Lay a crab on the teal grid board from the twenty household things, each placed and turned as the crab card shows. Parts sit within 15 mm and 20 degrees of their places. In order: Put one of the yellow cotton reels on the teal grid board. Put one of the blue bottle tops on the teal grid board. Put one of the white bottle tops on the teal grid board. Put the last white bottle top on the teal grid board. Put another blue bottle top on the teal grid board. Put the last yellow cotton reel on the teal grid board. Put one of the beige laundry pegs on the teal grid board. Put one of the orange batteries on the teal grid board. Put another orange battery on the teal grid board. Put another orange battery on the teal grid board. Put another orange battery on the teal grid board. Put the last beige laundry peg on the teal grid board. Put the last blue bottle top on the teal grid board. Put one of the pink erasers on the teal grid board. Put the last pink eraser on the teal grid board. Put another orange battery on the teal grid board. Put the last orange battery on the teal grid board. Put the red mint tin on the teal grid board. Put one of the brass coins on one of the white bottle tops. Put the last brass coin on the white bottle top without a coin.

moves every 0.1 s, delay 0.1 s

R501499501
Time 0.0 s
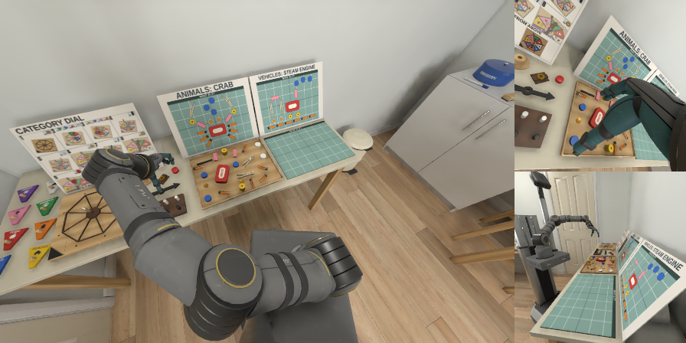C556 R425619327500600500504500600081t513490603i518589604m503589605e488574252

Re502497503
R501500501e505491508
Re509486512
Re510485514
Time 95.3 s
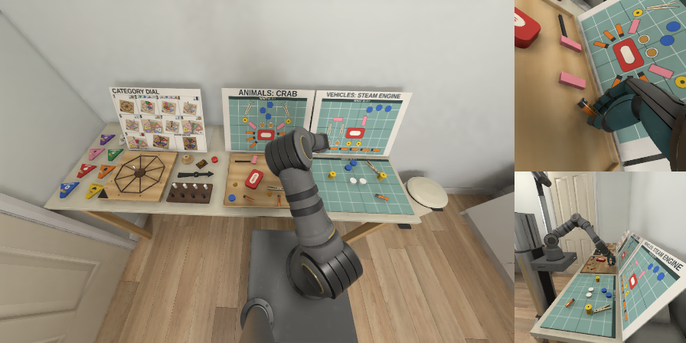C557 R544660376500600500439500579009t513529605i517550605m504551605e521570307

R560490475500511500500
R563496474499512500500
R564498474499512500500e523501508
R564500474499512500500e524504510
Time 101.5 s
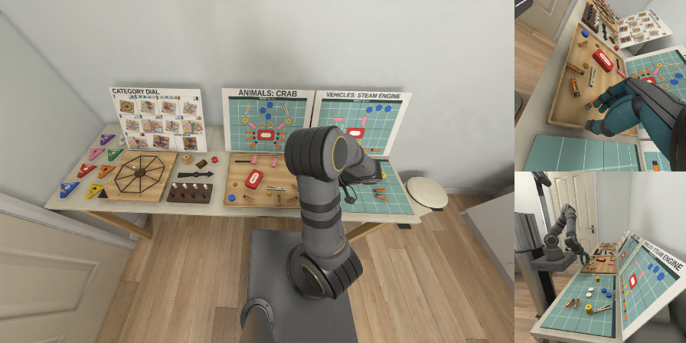C557 R559650327501600500411500546024t512521605i517558605m504557605e529555295

R441500493499477501500e481491473
R442502493499478501500e483493476
R445505494500479500500e485496480
R454509495500483501500e486500489
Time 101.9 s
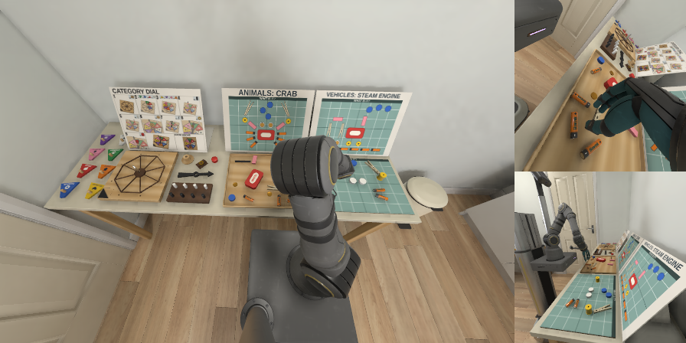C557 R538650325500600500402500519024t512521605i517558605m504557605e521551286

R467511496500488501500e488504498
R482509498500493501500e492504502
Re497502502
hold
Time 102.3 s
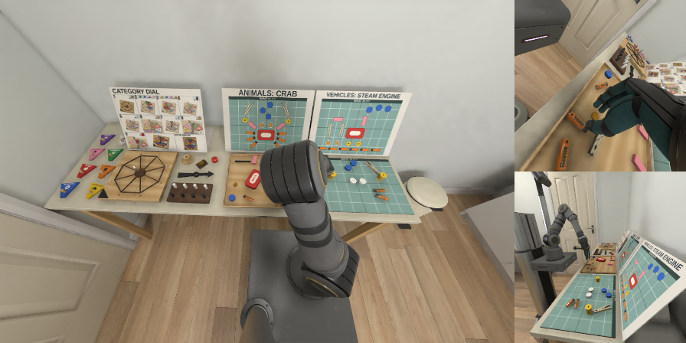C557 R527654323500600500400500505024t512521605i517558605m504557605e517552283

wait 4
R501500501
hold
hold
R501500500
hold
hold
R501510500500503500500
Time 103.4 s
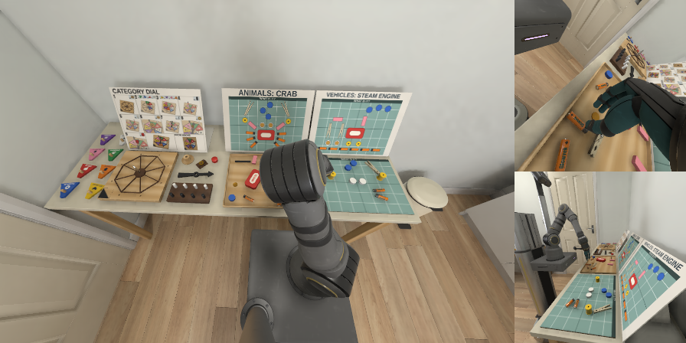C557 R527654323500600500400500505024t512521605i517558605m504557605e517552283

R502521500500505500500
R501530500500505500500
R501530500
R501524500
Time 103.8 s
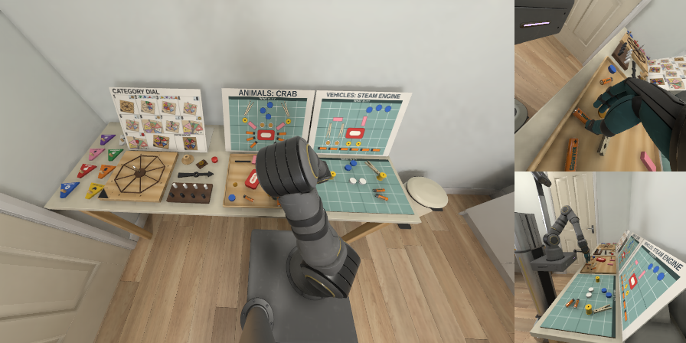C557 R527661323500600500400500509024t512521605i517558605m504557605e516555288

R501516500
R500508501
hold
R501501500
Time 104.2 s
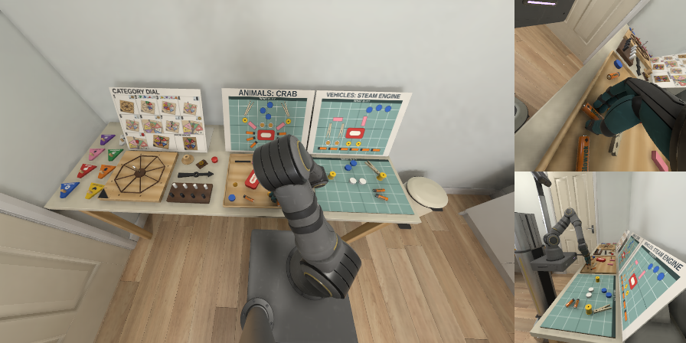C557 R527667323500600500400500510024t512521605i517558605m504557605e514560293

R501500500
hold
Rt501505500i500497500m500497500
Rt501507500i500495500m500495500
hold
Rt500506500i500495500m500495500
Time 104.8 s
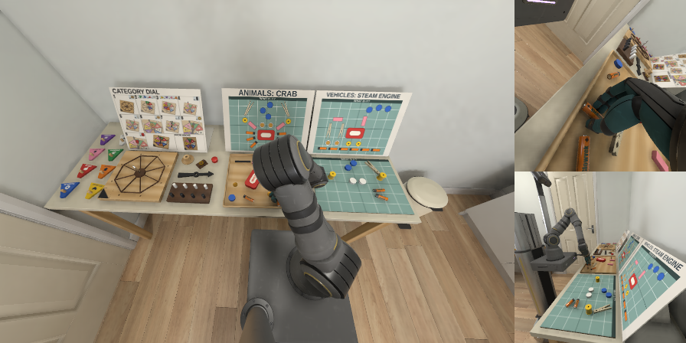C557 R527667323500600500400500510018t513524605i517555605m504555605e514560294

Rt500505500i500495500m500495500
Rt500500499i500495500m500497500
Rt500505498i500498499m500499499
Rt501511496i500495498m500498498
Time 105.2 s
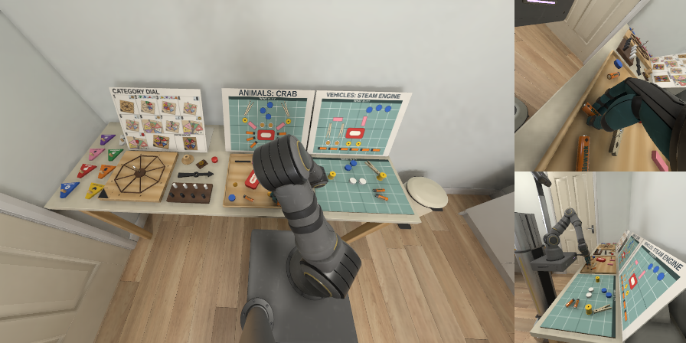C557 R527667323500600500400500510011t513527605i517551606m504551606e514560294

Rt502517494i500493497m500497498
Ri500492497m500496498
Ri500491497
Rm500495498
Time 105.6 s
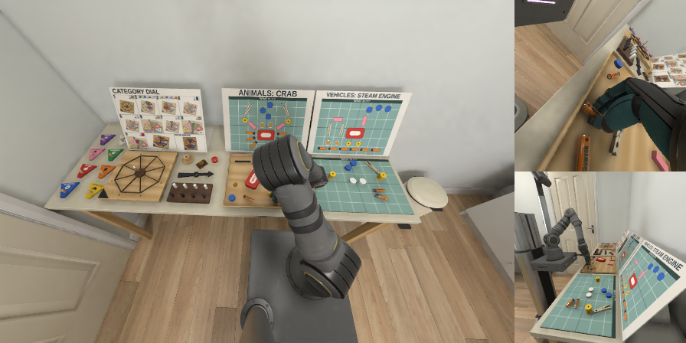C557 R527667323500600500400500510009t513530604i518551605m504552605e514560294

R501498500
R502491500
R505481500500499500500
R517473500500497500500e508487488
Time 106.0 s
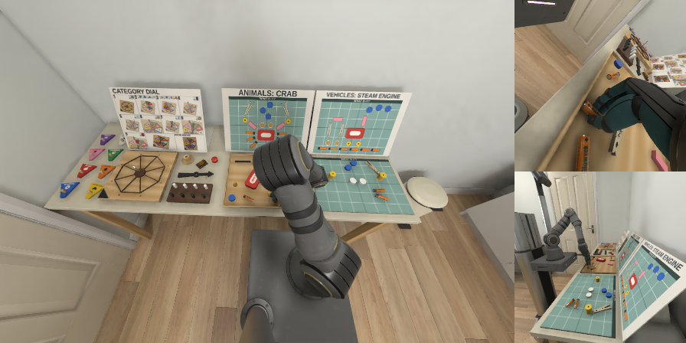C557 R527666323500600500400500510009t513530604i518551605m504552605e515559293

R531469499500493500500
R548476499499490500500
R560485498499487500500
R568494498499485500500
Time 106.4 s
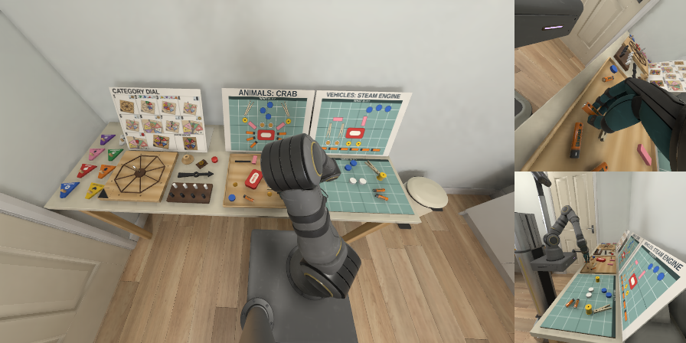C557 R536657323500600501400500503009t513530604i518551605m504552605e519555291

R570498498500485500500
R570500498500485500500e531524537
R569500498500485500500
R569500498500484500500
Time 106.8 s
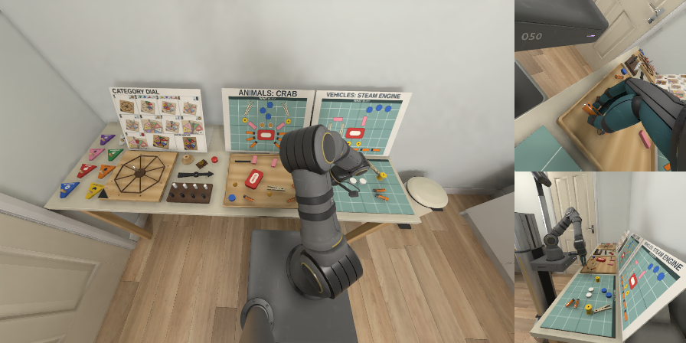C557 R560655322500600500401500485009t513530604i518551605m504552605e529561303

R569500498500484499500
R569501497500485499500
R569501498500485499500
R569501498500485499500
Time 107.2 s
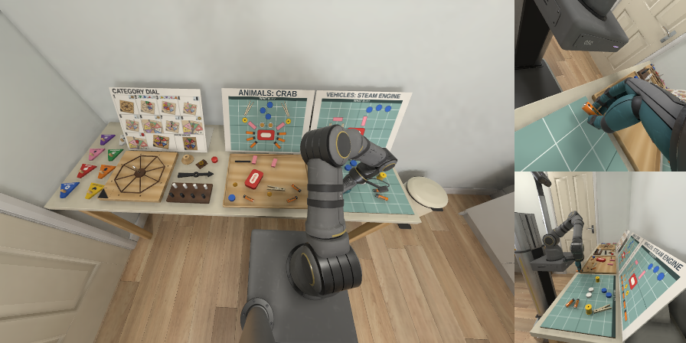C557 R584655321500600500406500466009t513530604i518551605m504552605e543570312

R569500498500484499500
R569500498500485500500t501513496i499490496
R569501498501485500500
R568505498501485500500
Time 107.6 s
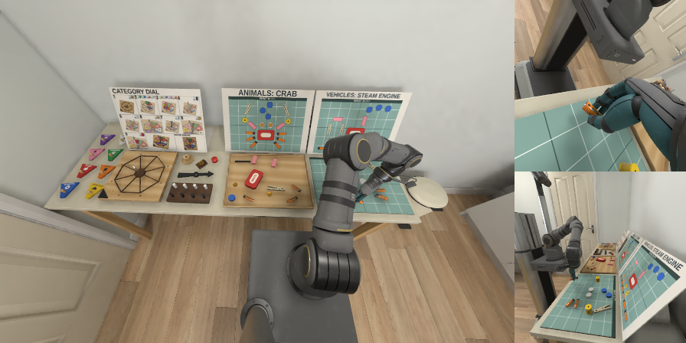C557 R608655320500600499414499450009t513530604i518551605m504552605e561580315

R563510498501486499500
R549517499500489499500
R534520500501492499500
R517516501
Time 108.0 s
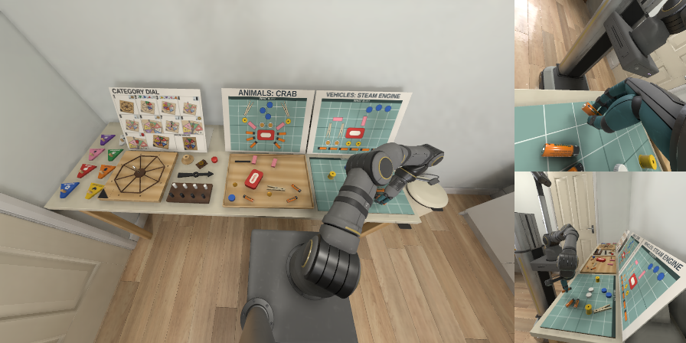C557 R631658319499600499423499436009t513529604i518550605m504551605e579592311

R507508501
hold
hold
hold
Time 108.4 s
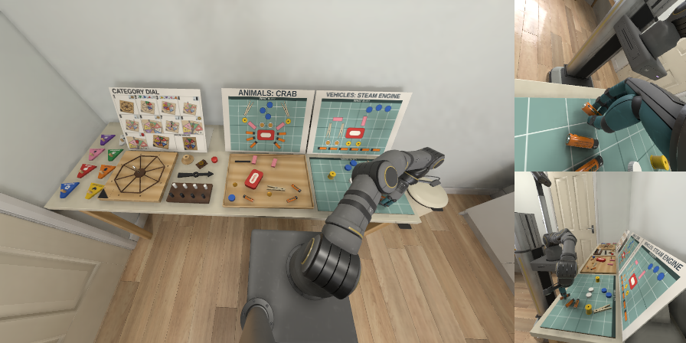C557 R635662319500600500426500433009t513529604i518550605m504551605e583597309

hold
Rt502515495i499492497
R499500500
hold
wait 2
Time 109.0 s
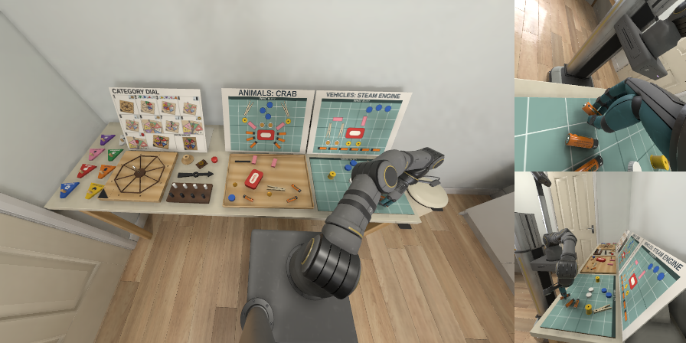C557 R635662319500600500426500433009t513529604i518551605m503551605e583596309

R501506500
R502513500
R502515500500499500500
R501511500
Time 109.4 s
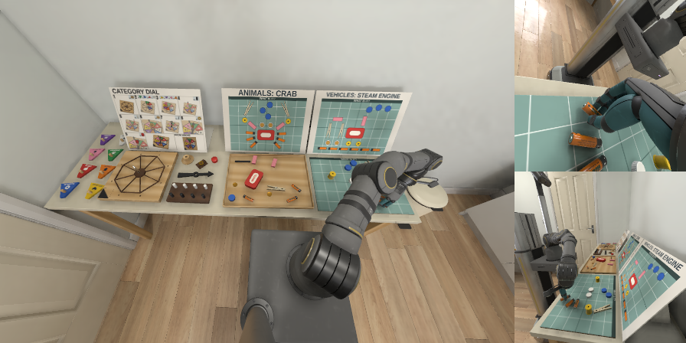C557 R635664319500600500426500433009t513529604i518551605m503551605e583598309

R500505500
hold
hold
hold
R500500500t501511497i499493498m500496499
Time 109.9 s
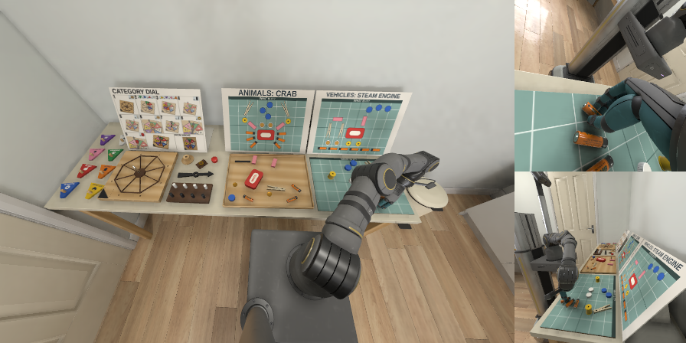C557 R635667319500600500426500432009t513529604i518551605m503551605e584599308

R500501500t500504499i500498499m500499499
R500500500t500499500i500501500m500501500
Rt500499500i500501500
R500499500t500498500i500502500m500502500
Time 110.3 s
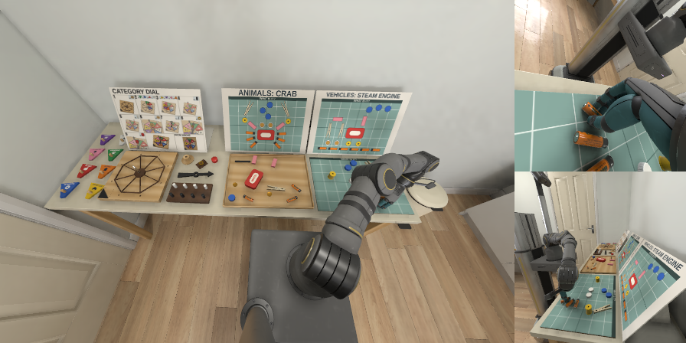C557 R635667319500600500426500432012t513528605i518552605m503552605e584599308

R499497500t500498500i500502500m500503500
R499490500t500493500i500505500m500505500
R497481501t500494500
R491469502i500503500
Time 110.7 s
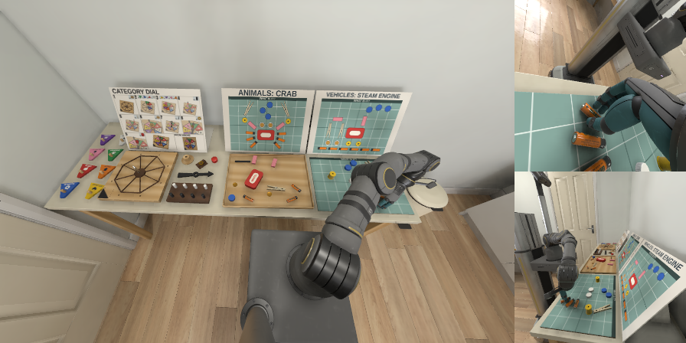C557 R635665319500600500426500432019t513524605i518556605m503556605e583599309

R481462505
R465463508
R451471511499499500500
R441483513
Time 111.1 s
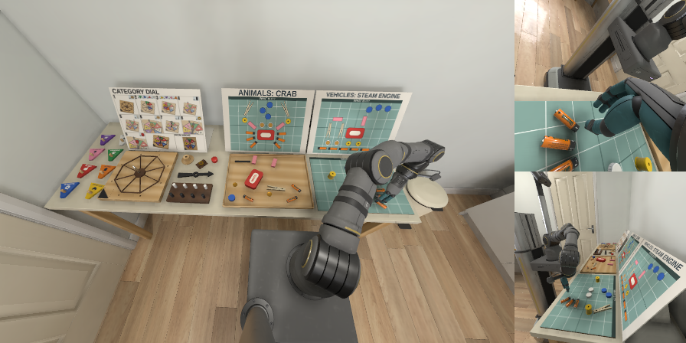C557 R627653321500600501426501432024t513521605i518557605m503558605e576589312

R436493514e444476511
R435498514499499501500
R435500514
R435500515500498501500
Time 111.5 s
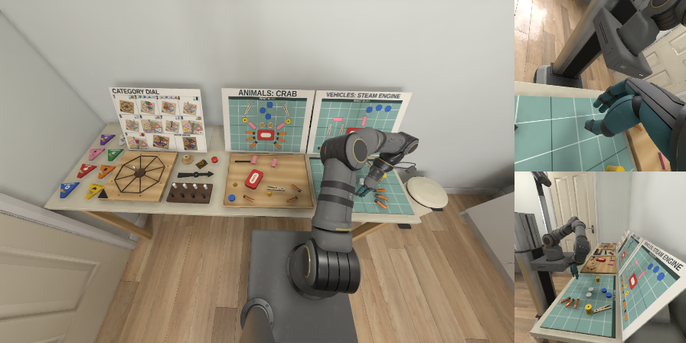C557 R605650326501600500427500431024t513521605i518557605m503558605e557579315

R435500515
R435500514
R436500514499499500500
R436500514
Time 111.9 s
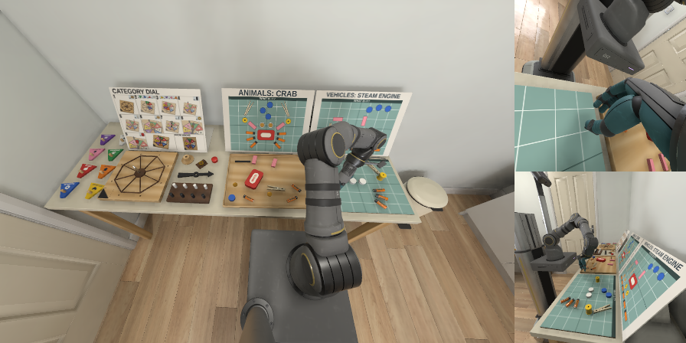C557 R582650331500600501428501430024t513521605i518557605m503558605e540572313

R436500515
R437502514500499501500e467494487
R440504513
R452509510500499501500
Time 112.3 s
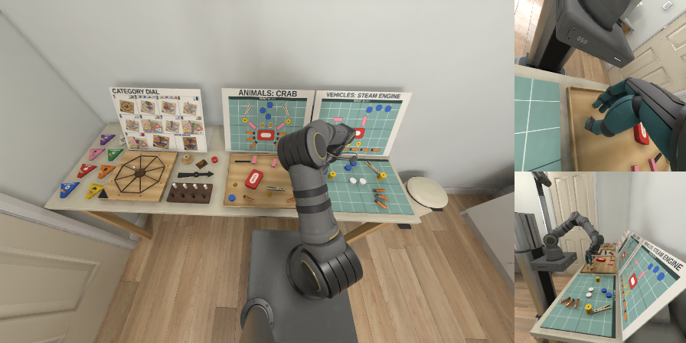C557 R559650336501600500429500429024t513521605i518557605m503558605e528568309

R465512508
R482510505
R492505502
hold
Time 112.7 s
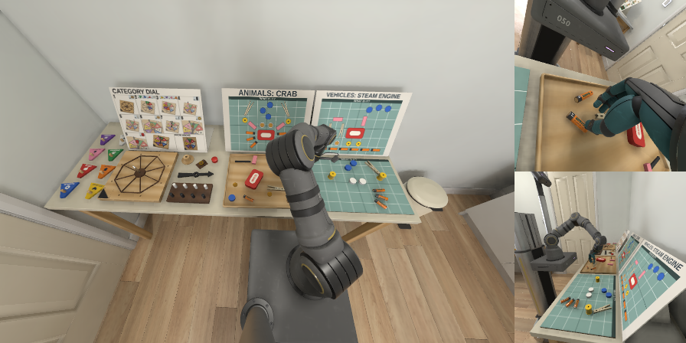C557 R548654339500600500430500429024t513521605i518557605m503558605e521569307

hold
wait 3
R502499500
hold
hold
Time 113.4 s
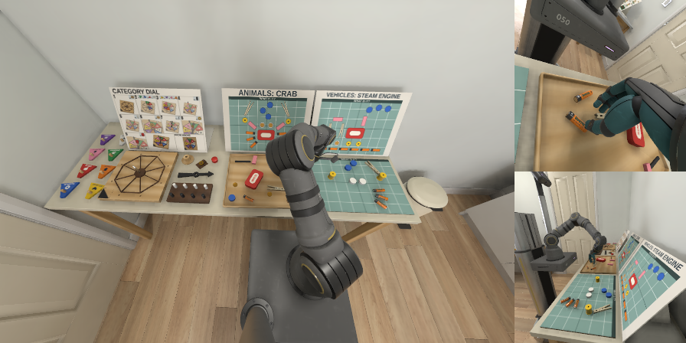C557 R548654339500600500430500429024t513521605i518557605m503558605e521569307

R501500500
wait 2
R500510500500499500500
R500521500
R500529500
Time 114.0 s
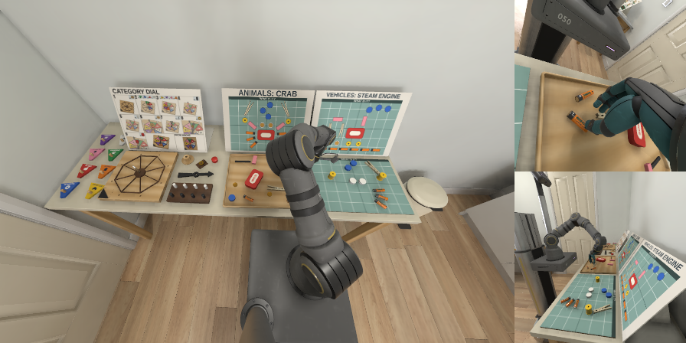C557 R548656339500600500430500428024t513521605i518557605m503558605e521570307

R501530500
R501524500
R501517500
R500509500
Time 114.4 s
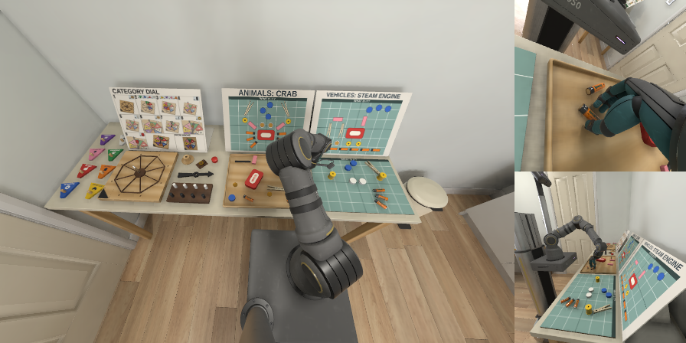C557 R548666339500600500430500428024t513521605i518557605m503558605e522575311

hold
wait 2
Rt500504500i500498500m500498500
Rt500506500i500496500m500495500
Rt500506500i500496500
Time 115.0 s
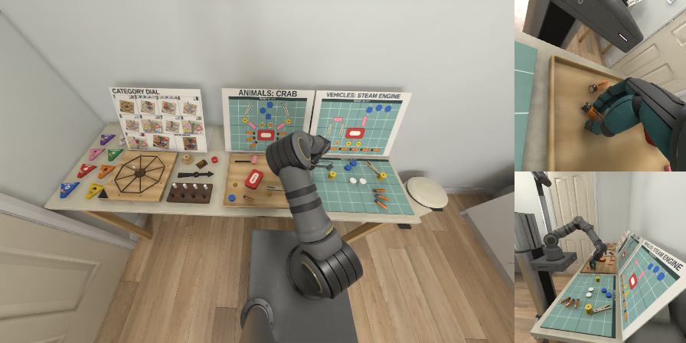C557 R548667339500600500430500428023t513521605i518557605m503558605e522576311

Rt500505500i500496500m500495500
Rt500505500i500496500m500495500
Rt500505500i500496500m500495500
Rt500500499i500495500m500501500
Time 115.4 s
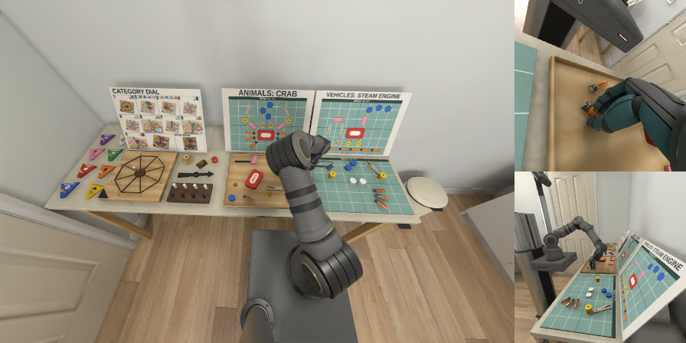C557 R548667339500600500430500428012t513527605i518553605m503552605e522576311

Rt500505498i500498499m500499499
R501499500t501511496i500495498m500497498
R501492500t502517495i499493497m500495498
R504483500500498500500t502516495i499492497
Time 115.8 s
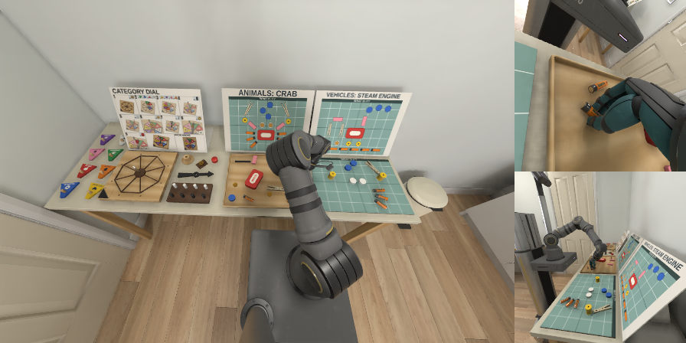C557 R548667339500600500430500428011t513528604i518551605m503552605e522576311

R513474500500495500500i499491497m500495498
R525471500500491500500t501514495
R540475499500486500500m501494498
R550483499500481500500
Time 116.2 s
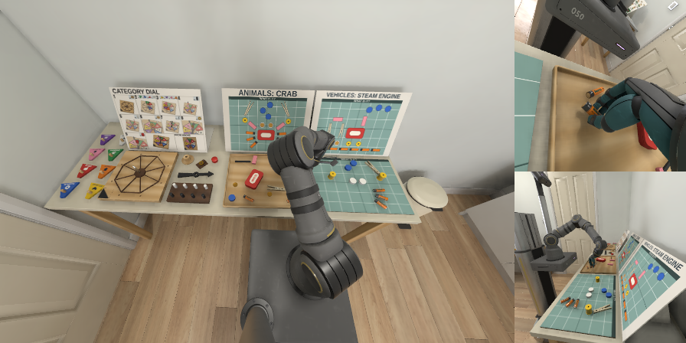C557 R552660339500600500434500425009t513530604i517552605m503552605e523573310

R557491498500479500500
R558497499500478500500e521513513
R559499499500478500500e521515513
R558501499500478500500
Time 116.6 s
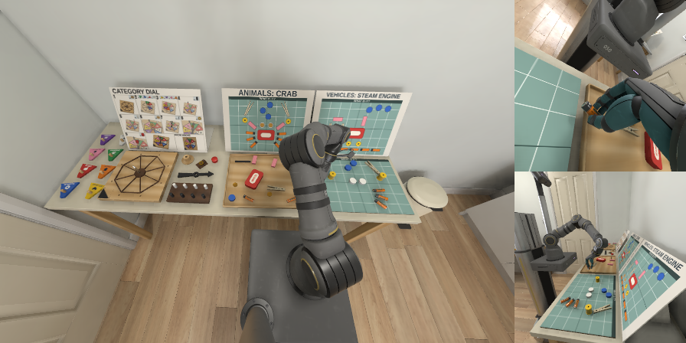C557 R570655338500600500454500411009t513530604i517551605m504551605e530574313

R557505498500479499500
R554510498500480499500e521519511
R543516499500484499500e514524511
R529519500500489500500e509523509
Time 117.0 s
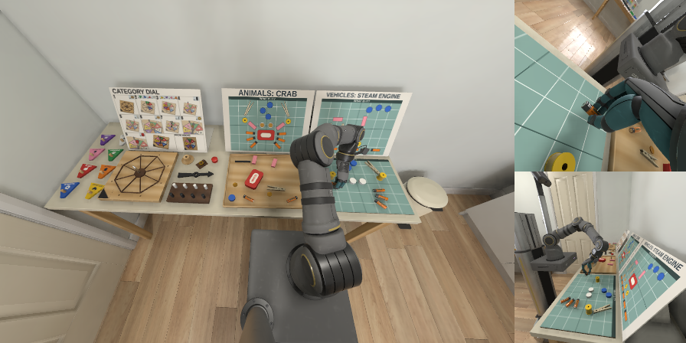C557 R590657338500600500478500402009t513530604i517551605m504551605e538580317

R514515500500494500500
hold
hold
R500500500501500499500
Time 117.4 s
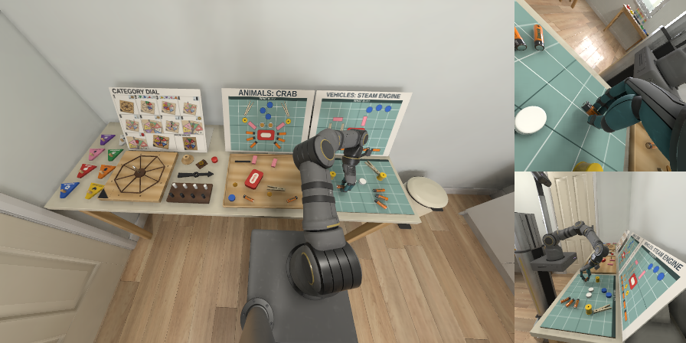C557 R598662337499600499488499401009t513530604i517551605m504551605e541586319

hold
hold
R501506501
R501513502
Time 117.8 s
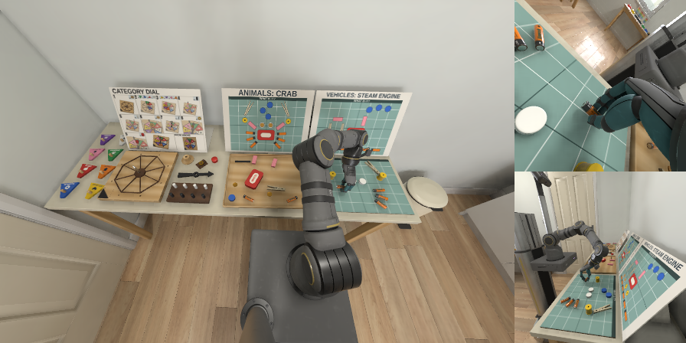C557 R598662337500600500488500401009t513530604i517551605m504551605e540586319

R501515502
R500511501
hold
R500502500
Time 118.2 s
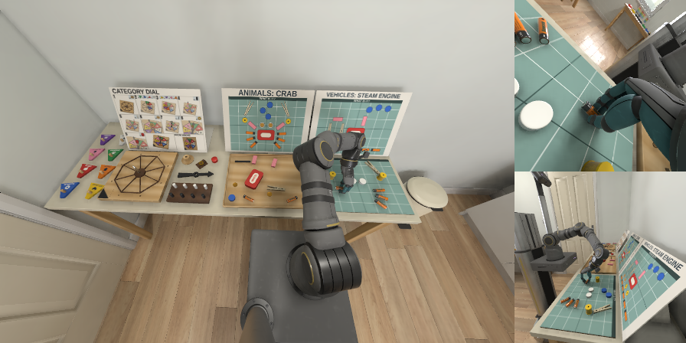C557 R598666338500600500488500401009t513530604i517551605m504551605e541588320

hold
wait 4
R500500499
hold
hold
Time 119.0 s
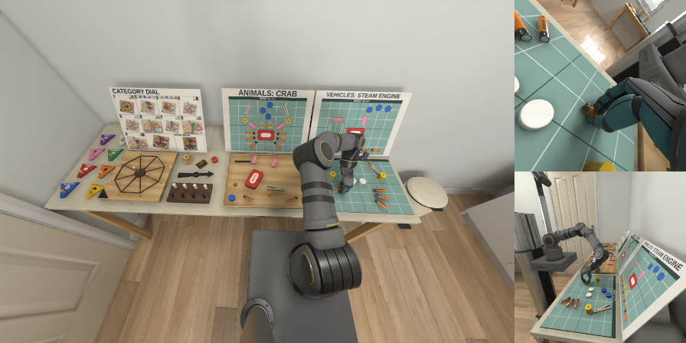C557 R598667338500600500488500401009t513530604i517551605m504551605e541589320

R500500500
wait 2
R500501500t500507498i500495499m500497499
Rt499500500i500499500m500499500
Rt500499500i500501500m500501500
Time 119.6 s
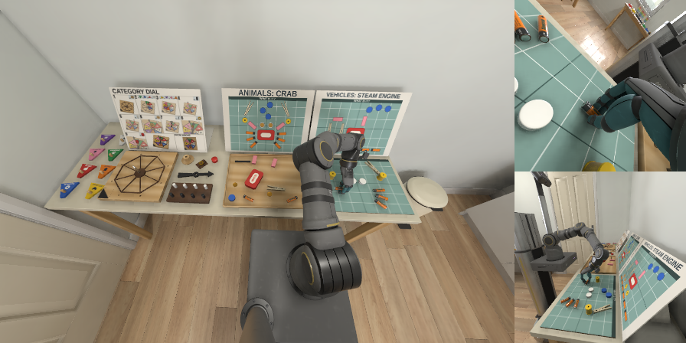C557 R598667338500600500488500401010t513529604i517552605m504551605e541589320

R500500500t500499500i500502500m500502500
Rt500498500i500503500m500503500
R500497500t500498500i500503500m500503500
R500491500t500492500i500506500m500506500
